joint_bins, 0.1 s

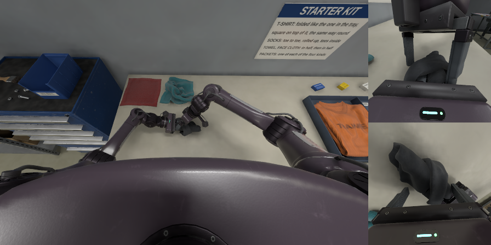R joints 45 25 -65 83 -69 -24 82, 448 1 55, -1 38 -93, -72 64 27, 110. L joints 18 17 -26 61 -71 8 168, 437 -12 42, 0 -94 -34, -100 1 -3, 12. Torso joints 844. Base. Head 0 63. Camera 119 0 714, 45 0 -89, 0 -100 0

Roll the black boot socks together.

128 128 128 127 129 128 127 254 127 129 129 129 128 128 128 32 128 128 128 128 128 128
